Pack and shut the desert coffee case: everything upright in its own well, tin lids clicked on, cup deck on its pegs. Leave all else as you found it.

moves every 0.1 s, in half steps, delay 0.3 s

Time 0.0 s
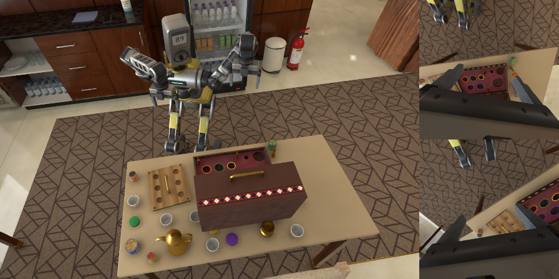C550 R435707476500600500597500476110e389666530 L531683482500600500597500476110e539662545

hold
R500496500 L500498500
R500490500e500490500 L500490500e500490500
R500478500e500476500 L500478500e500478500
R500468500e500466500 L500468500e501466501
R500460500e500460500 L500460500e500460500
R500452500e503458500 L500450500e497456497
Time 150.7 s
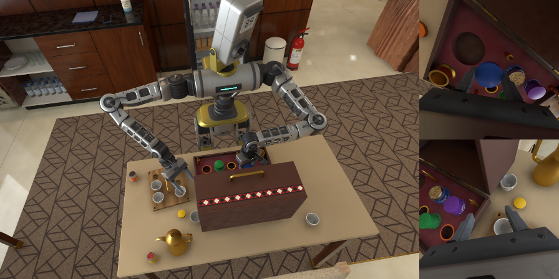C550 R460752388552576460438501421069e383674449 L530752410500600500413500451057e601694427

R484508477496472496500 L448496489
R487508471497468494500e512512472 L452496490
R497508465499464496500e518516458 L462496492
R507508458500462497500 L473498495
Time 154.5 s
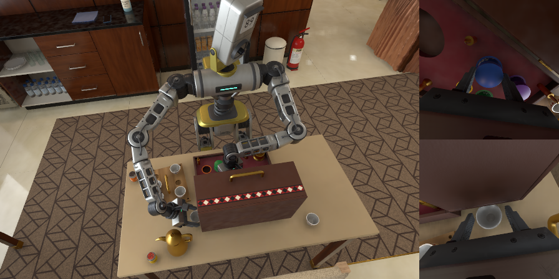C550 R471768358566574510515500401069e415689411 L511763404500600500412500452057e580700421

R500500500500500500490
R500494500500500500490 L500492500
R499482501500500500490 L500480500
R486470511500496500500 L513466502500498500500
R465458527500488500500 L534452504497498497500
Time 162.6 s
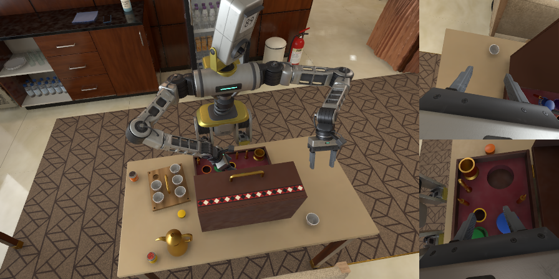C550 R521750417555582516528500404061e428669402 L603714385503587451400500494070e637671474

R604492514497508506500e605508489
R606492515500508506500e608510497
R604490517500508506500e610504506
R603490515497506506500
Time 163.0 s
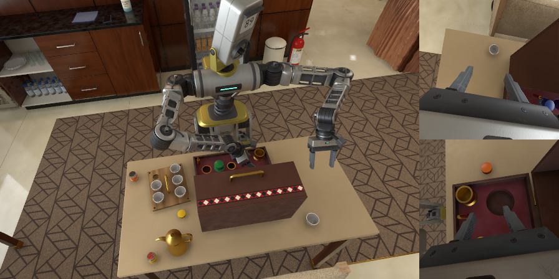C550 R544749420553584512522500402061e452671397 L603714385503587451400500494070e637672474

R603496515497504506500
R603506515498504504500
R594528515498504504500
R580546512498504504500
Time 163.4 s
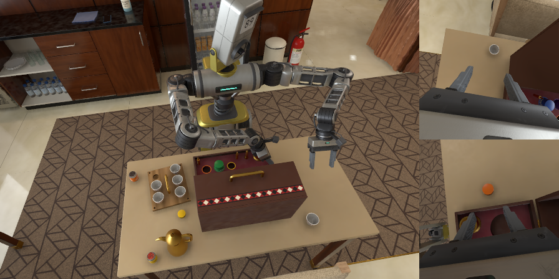C550 R566747423549587509518500402061e475673400 L603714385503587451400500494070e637672474

R554556507
R527556502e525556523
R510546499e505548514
R501530499
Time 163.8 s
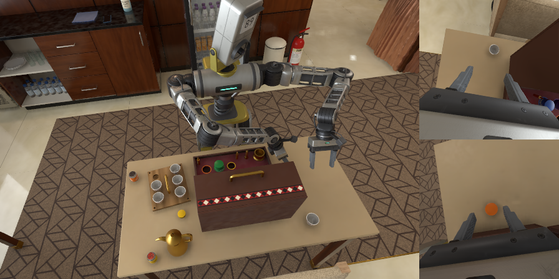C550 R583756427546588507515500401061e492681408 L603714385503587451400500494070e637672474

R500514500500500500500
R500506500
hold
hold
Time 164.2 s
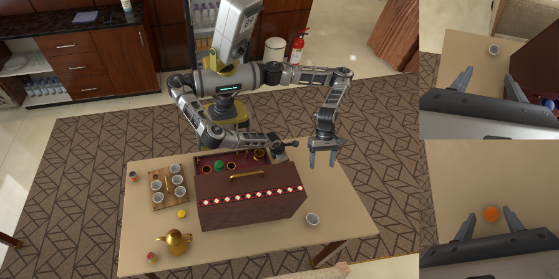C550 R585763427547588507515500401061e493688410 L603714385503587451400500494070e637672474

hold
R501508499
R501518499e500524506
R501532501e497540511
R500540500e498538513 L500500500
R500540500
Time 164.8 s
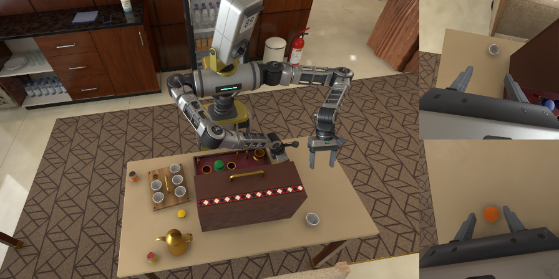C550 R585764426547588507515500401061e493690411 L603714385503587451400500494070e637672474

R500532500
R500522500
R500516500e498518507
Re496520507
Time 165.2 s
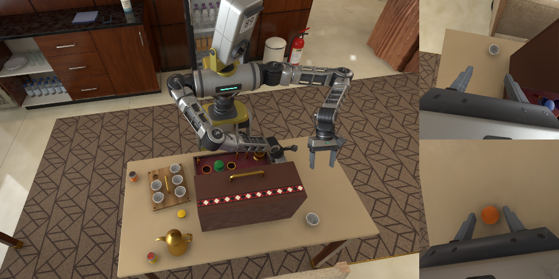C550 R585772427546588507515500401061e493697413 L603714385503587451400500494070e637672474

R499504499
hold
hold
hold
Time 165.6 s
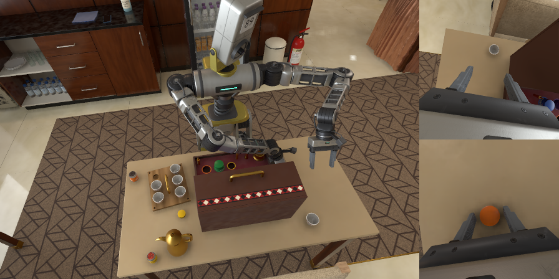C550 R585775427547588507515500401061e493700415 L603714385503587451400500494070e637672474

R500498500500500500460
R500500500500500500460
R500500500500500500460
R500500500500500500490
R500492500500500500490
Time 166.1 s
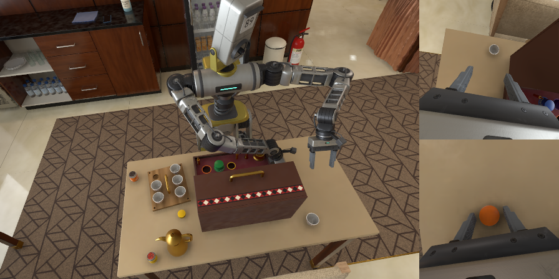C550 R585775426547588507515500401042e493700415 L603714385503587451400500494070e637672474

R500478500500500500490
R493458498
R480436499500498500500
R458428496500494500500
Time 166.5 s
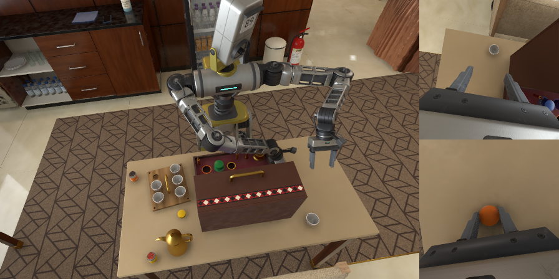C550 R585773426547588507515500401042e492699414 L603714385503587451400500494070e637672474

R431434497501490501500
R408450493501488501500
R397468493500488500500
R391484493500486500500
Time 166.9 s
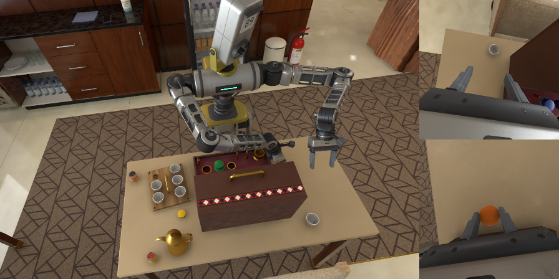C550 R576759426546588509519500402042e483690405 L603714385503587451400500494070e637672474

R390496494501486501500
R387500494501486501500
R387500494501486501500
R388500493501484501500
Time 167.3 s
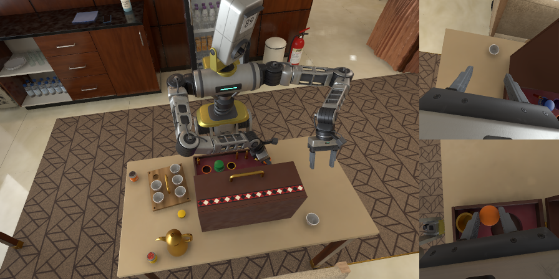C550 R553754424546588513528499404042e462685399 L603714385503587451400500494070e637672474

R388502493501484501500
R388502493500486500500
R387500494500486500500e397476531
R387500494501486501500
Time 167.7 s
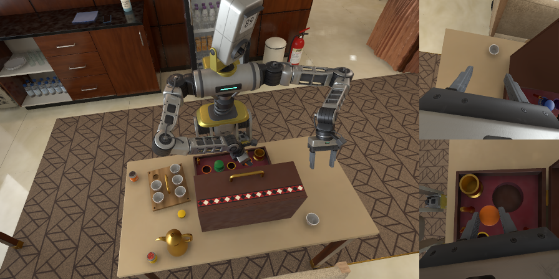C550 R529753422544588518538500408042e438682399 L603714385503587451400500494070e637672474

R388500493501486501500
R388502493501486501500
R388500493501486501500
R387500494501486501500
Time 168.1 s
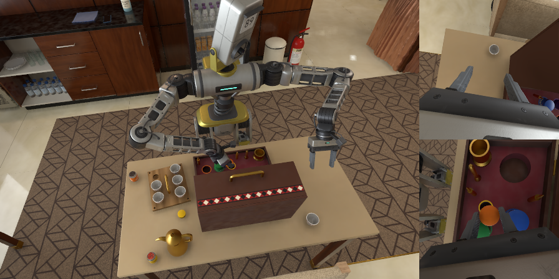C550 R505753421542588522547500412042e416678408 L603714385503587451400500494070e637672474

R388500493500484500500
R388500493500484500500
R387500491500486503500e443486579
R387500491500486503500e457490574
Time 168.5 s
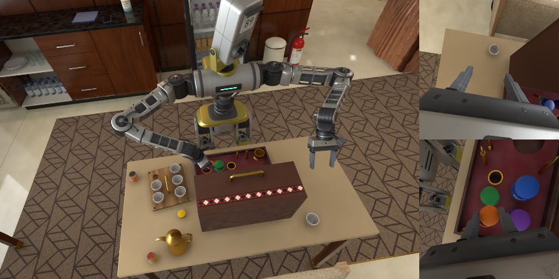C550 R482753419540588526556499417042e397675424 L603714385503587451400500494070e637672474

R388500493501486501500e463496574
R387502494501486501500e469496569
R386502493501486501500
R387500491501486501500
